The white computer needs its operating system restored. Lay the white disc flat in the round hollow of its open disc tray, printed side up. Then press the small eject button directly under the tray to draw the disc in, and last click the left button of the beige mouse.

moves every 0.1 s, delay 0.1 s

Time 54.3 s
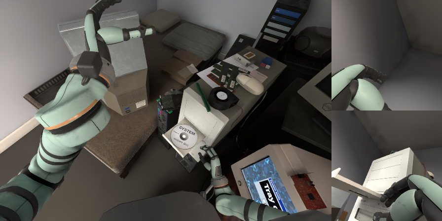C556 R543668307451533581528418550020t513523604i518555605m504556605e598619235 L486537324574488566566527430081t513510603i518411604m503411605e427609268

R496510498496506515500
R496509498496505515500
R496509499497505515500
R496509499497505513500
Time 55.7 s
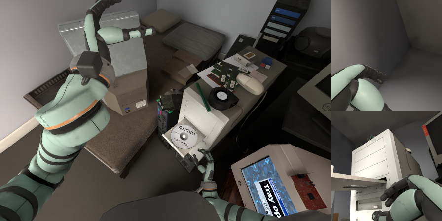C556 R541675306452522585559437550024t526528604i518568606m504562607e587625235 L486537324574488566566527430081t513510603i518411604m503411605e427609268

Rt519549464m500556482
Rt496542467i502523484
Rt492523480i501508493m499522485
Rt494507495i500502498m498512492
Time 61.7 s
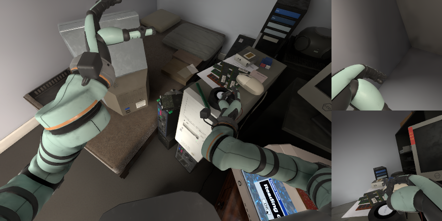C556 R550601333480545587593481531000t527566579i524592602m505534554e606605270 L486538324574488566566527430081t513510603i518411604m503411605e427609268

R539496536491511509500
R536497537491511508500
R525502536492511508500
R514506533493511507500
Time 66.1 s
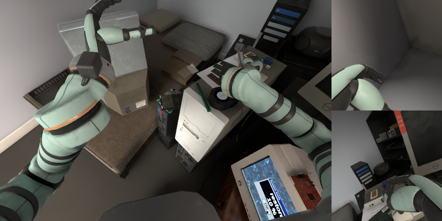C556 R568589360491539592600506508000t527566579i524592602m505534553e606596281 L486537324574488566566527430081t513510603i518411604m503411605e427609268

hold
hold
hold
hold
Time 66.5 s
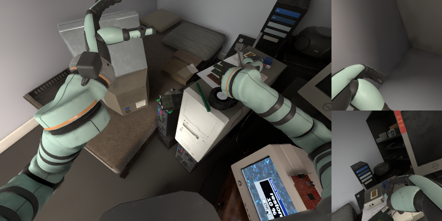C556 R568589360490539592600506508000t527566579i524592602m505534553e606596281 L486537324574488566566527430081t513510603i518411604m503411605e427609268

hold
hold
hold
hold
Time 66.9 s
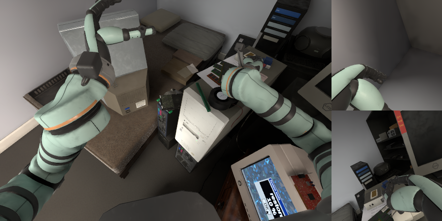C556 R568589360491539592600506508000t527566579i524592602m505534553e606596281 L486537324574488566566527430081t513510603i518411604m503411605e427609268

hold
hold
hold
hold
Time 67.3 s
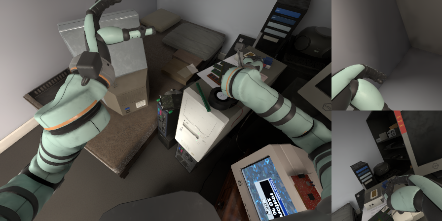C556 R568589360491539592600506508000t527566579i524592602m505534553e606596281 L486537324574488566566527430081t513510603i518411604m503411605e427609268

hold
hold
hold
hold
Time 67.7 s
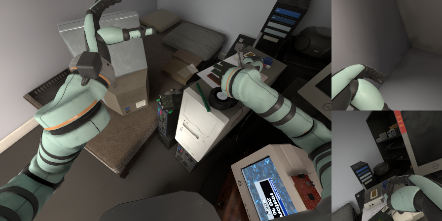C556 R568589360490539592600506508000t527566579i524592602m505534553e606596281 L486537324574488566566527430081t513510603i518411604m503411605e427609268

done
